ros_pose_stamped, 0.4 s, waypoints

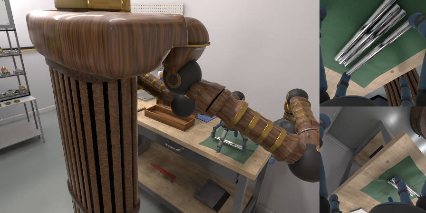R 602 -475 125, 0 0 -100, -7 100 0, 195, tips 0 -110 179, 146 0 157, 0 109 179, -146 0 157. L 616 -196 34, -1 1 -100, 8 -100 -2, 173, tips 0 97 180, 116 0 177, 1 -95 180, -115 0 177. Base. Camera -436 -684 724, 64 66 -40, 73 -69 3
right_pose: {position: {x: 0.6018, y: -0.4748, z: 0.1253}, orientation: {x: 0.034, y: -0.999, z: -0.001, w: 0.000}}
right_gripper: {position: 0.1954}
right_thumb: {thumb_x: 0.0000, thumb_y: -0.1097, thumb_z: 0.1789}
right_index: {index_x: 0.1457, index_y: 0.0000, index_z: 0.1573}
right_middle: {middle_x: 0.0000, middle_y: 0.1094, middle_z: 0.1790}
right_ring: {ring_x: -0.1457, ring_y: -0.0001, ring_z: 0.1573}
left_pose: {position: {x: 0.6160, y: -0.1963, z: 0.0339}, orientation: {x: -0.999, y: -0.039, z: 0.003, w: 0.007}}
left_gripper: {position: 0.1729}
left_thumb: {thumb_x: 0.0000, thumb_y: 0.0973, thumb_z: 0.1796}
left_index: {index_x: 0.1158, index_y: 0.0000, index_z: 0.1768}
left_middle: {middle_x: 0.0008, middle_y: -0.0952, middle_z: 0.1804}
left_ring: {ring_x: -0.1154, ring_y: 0.0000, ring_z: 0.1766}
base: {forward: 0.0000, left: 0.0000, turn_left: 0.000}

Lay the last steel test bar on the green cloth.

right_pose: {position: {x: 0.6016, y: -0.4746, z: 0.1255}, orientation: {x: 0.034, y: -0.999, z: 0.000, w: 0.001}}
right_thumb: {thumb_x: 0.0000, thumb_y: -0.1096, thumb_z: 0.1789}
right_index: {index_x: 0.1454, index_y: 0.0000, index_z: 0.1578}
right_middle: {middle_x: 0.0000, middle_y: 0.1093, middle_z: 0.1790}
right_ring: {ring_x: -0.1454, ring_y: -0.0001, ring_z: 0.1578}
left_pose: {position: {x: 0.6186, y: -0.1947, z: 0.0168}, orientation: {x: -0.999, y: -0.039, z: 0.000, w: 0.002}}
left_gripper: {position: 0.1577}
left_thumb: {thumb_x: 0.0000, thumb_y: 0.0651, thumb_z: 0.1815}
left_index: {index_x: 0.1157, index_y: 0.0000, index_z: 0.1769}
left_middle: {middle_x: 0.0008, middle_y: -0.0502, middle_z: 0.1804}
left_ring: {ring_x: -0.1155, ring_y: 0.0000, ring_z: 0.1766}
